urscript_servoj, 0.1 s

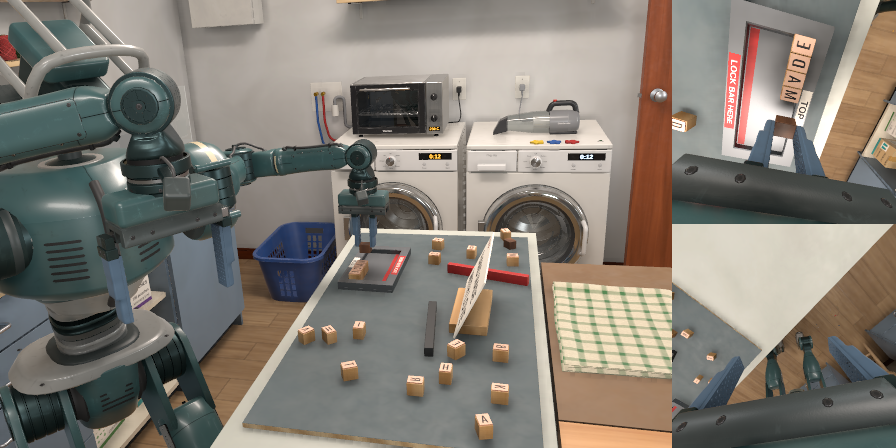R joints 126 13 -103 71 -56 98 -124, 478 -44 1174, 0 0 -100, 0 -100 0, 110. L joints 98 143 -92 110 85 -95 -90, 56 611 936, 0 -1 -100, -84 -55 1, 25. Torso joints 378. Base. Camera 1075 -293 1456, -74 59 -33, 64 76 -7
servoj([2.2002, 0.2290, -1.7980, 1.2387, -0.9713, 1.7088, -2.1607]) # right
rq_move(0) # right
servoj([1.7149, 2.4944, -1.6043, 1.9175, 1.4853, -1.6658, -1.5712]) # left
rq_move(197) # left
set_torso([0.378])
set_base([0.000, 0.000, 0.0000])

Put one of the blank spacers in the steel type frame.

servoj([1.7212, 2.4975, -1.6337, 1.9536, 1.4745, -1.6467, -1.5281]) # left
rq_move(211) # left
set_base([0.000, 0.000, 0.0001])
